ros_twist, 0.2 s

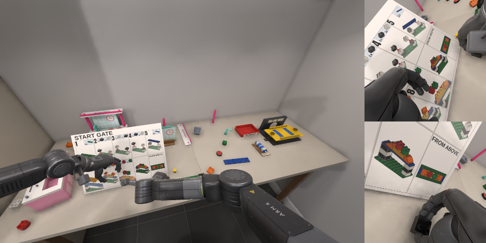R 400 134 821, 0 0 -100, 98 -22 0, 28, tips 15 25 124, 23 68 125, 6 69 125, -10 40 63, -21 39 57. L 399 342 932, 0 0 -100, -85 53 0, 49, tips 15 -15 124, 24 -78 125, 7 -78 125, -10 -40 66, -21 -39 59. Base. Camera 79 7 1485, 80 3 -60, 3 -100 0

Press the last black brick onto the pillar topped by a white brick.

right_twist: {linear: {x: 0.003, y: -0.009, z: 0.125}, angular: {x: 0.04, y: 0.00, z: 0.22}}
right_gripper: {position: 0.013}
right_thumb: {thumb_x: 0.000, thumb_y: 0.000, thumb_z: 0.000}
right_index: {index_x: 0.000, index_y: 0.000, index_z: 0.000}
right_middle: {middle_x: 0.000, middle_y: 0.000, middle_z: 0.000}
right_ring: {ring_x: 0.000, ring_y: 0.000, ring_z: -0.012}
right_little: {little_x: -0.003, little_y: 0.000, little_z: -0.009}
left_twist: {linear: {x: 0.000, y: 0.000, z: 0.000}, angular: {x: 0.00, y: 0.00, z: 0.00}}
left_gripper: {position: 0.048}
left_thumb: {thumb_x: 0.000, thumb_y: 0.000, thumb_z: 0.000}
left_index: {index_x: 0.000, index_y: 0.000, index_z: 0.000}
left_middle: {middle_x: 0.000, middle_y: 0.000, middle_z: 0.000}
left_ring: {ring_x: 0.000, ring_y: 0.000, ring_z: 0.000}
left_little: {little_x: 0.000, little_y: 0.000, little_z: 0.000}
cmd_vel: {linear: {x: 0.000, y: 0.000}, angular: {z: 0.00}}
